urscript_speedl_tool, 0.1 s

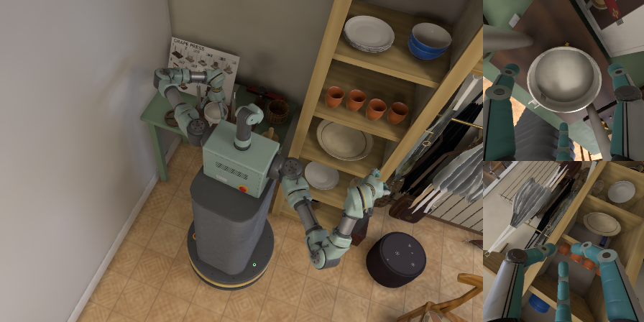R 591 1202 710, 59 56 59, -75 11 65, 30, tips 0 -23 147, 20 11 147, -20 11 147. L -48 1618 1413, -1 100 0, 52 0 85, 142, tips 0 82 147, 71 -41 147, -71 -41 147. Base. Camera 1713, 5 84 55, 100 -6 0

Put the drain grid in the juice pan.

speedl(in_tool([0.000, 0.000, 0.000, 0.00, 0.00, 0.00]), a=5) # right
rq_move(201) # right
set_thumb([0.000, 0.000, 0.000]) # right
set_index([0.000, 0.000, 0.000]) # right
set_middle([0.000, 0.000, 0.000]) # right
speedl(in_tool([-0.027, -0.058, -0.047, 0.01, 0.00, 0.09]), a=5) # left
rq_move(0) # left
set_thumb([0.000, -0.050, 0.000]) # left
set_index([-0.038, 0.020, -0.001]) # left
set_middle([0.050, 0.018, -0.001]) # left
set_base([0.000, 0.000, 0.00])
